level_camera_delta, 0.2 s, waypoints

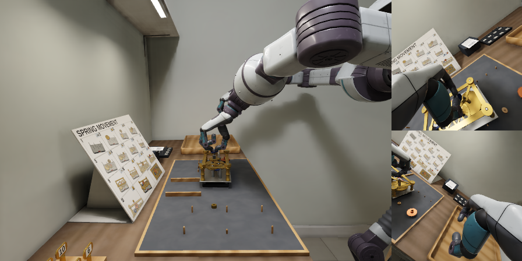R 184 144 1318, 0 100 0, -100 0 -7, 19, tips 24 31 133, 25 86 135, 9 54 93. L 66 247 956, 1 100 -1, 99 -1 -10, 1, tips 25 -41 133, 27 -69 135, 9 -56 79. Base. Camera 357, 0 16 99, 100 3 0

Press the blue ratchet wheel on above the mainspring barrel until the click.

R500499499500500500501t500500500i500500500m500500500 L500500499500500501499t500496499i501505497m500500500 B500500500
